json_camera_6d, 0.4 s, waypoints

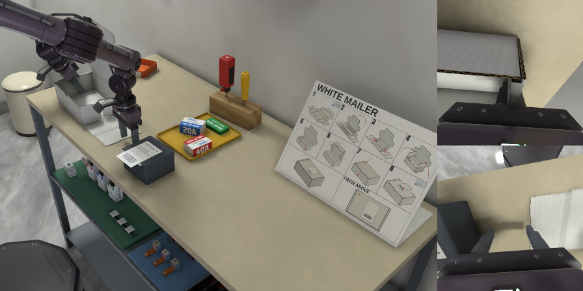R -292 -22 1507, 0 83 56, -61 -45 65, 70. L -544 -224 1805, 33 59 74, -61 -46 64, 9. Base. Camera 886, 1 -82 -58
{"right": {"position": [-0.292, -0.022, 1.507], "rotation": [-0.795, 0.339, -0.503, -0.607, -0.451, 0.654], "gripper": 0.070}, "left": {"position": [-0.544, -0.224, 1.805], "rotation": [-0.718, 0.662, -0.213, -0.613, -0.459, 0.643], "gripper": 0.009}, "base": [0.000, 0.000, 0.000]}

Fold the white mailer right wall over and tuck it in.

{"right": {"position": [-0.291, -0.010, 1.520], "rotation": [-0.796, 0.349, -0.495, -0.606, -0.451, 0.656], "gripper": 0.070}, "left": {"position": [-0.546, -0.220, 1.808], "rotation": [-0.713, 0.671, -0.203, -0.614, -0.459, 0.642], "gripper": 0.007}, "base": [-0.001, 0.000, 0.000]}
